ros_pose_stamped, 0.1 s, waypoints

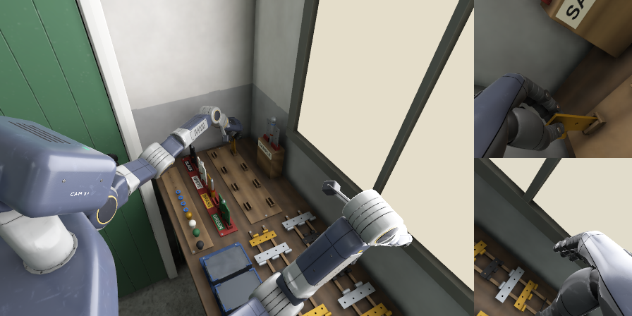R 582 -198 1170, 0 0 -100, 100 0 0, 96, tips 15 -12 123, 21 106 124, 4 106 125, -13 107 122, -28 104 102. L 700 556 948, 9 33 -94, -99 16 -4, 0, tips 15 -40 124, 23 -54 125, 6 -53 125, -10 -40 63, -21 -40 56. Base. Camera 134 -327 1749, 42 63 -66, 83 -55 0
right_pose: {position: {x: 0.5818, y: -0.1980, z: 1.1701}, orientation: {x: 0.707, y: 0.707, z: -0.002, w: 0.000}}
right_gripper: {position: 0.0960}
right_thumb: {thumb_x: 0.0150, thumb_y: -0.0120, thumb_z: 0.1231}
right_index: {index_x: 0.0211, index_y: 0.1056, index_z: 0.1242}
right_middle: {middle_x: 0.0040, middle_y: 0.1063, middle_z: 0.1253}
right_ring: {ring_x: -0.0125, ring_y: 0.1067, ring_z: 0.1216}
right_little: {little_x: -0.0281, little_y: 0.1043, little_z: 0.1022}
left_pose: {position: {x: 0.6998, y: 0.5563, z: 0.9475}, orientation: {x: -0.642, y: 0.746, z: 0.097, w: 0.145}}
left_gripper: {position: 0.0000}
left_thumb: {thumb_x: 0.0154, thumb_y: -0.0396, thumb_z: 0.1241}
left_index: {index_x: 0.0235, index_y: -0.0537, index_z: 0.1250}
left_middle: {middle_x: 0.0065, middle_y: -0.0530, middle_z: 0.1254}
left_ring: {ring_x: -0.0096, ring_y: -0.0403, ring_z: 0.0627}
left_little: {little_x: -0.0209, little_y: -0.0396, little_z: 0.0563}
base: {forward: 0.0000, left: 0.0000, turn_left: 0.000}

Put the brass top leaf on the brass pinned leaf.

right_pose: {position: {x: 0.5818, y: -0.1981, z: 1.1701}, orientation: {x: 0.707, y: 0.707, z: -0.001, w: 0.000}}
left_pose: {position: {x: 0.6998, y: 0.5563, z: 0.9478}, orientation: {x: -0.642, y: 0.746, z: 0.097, w: 0.145}}
left_gripper: {position: 0.0007}
left_thumb: {thumb_x: 0.0174, thumb_y: -0.0589, thumb_z: 0.1164}
left_index: {index_x: 0.0217, index_y: -0.0447, index_z: 0.1220}
left_middle: {middle_x: 0.0051, middle_y: -0.0419, middle_z: 0.1196}
left_ring: {ring_x: -0.0096, ring_y: -0.0403, ring_z: 0.0587}
left_little: {little_x: -0.0209, little_y: -0.0397, little_z: 0.0536}
base: {forward: -0.0004, left: -0.0001, turn_left: 0.000}
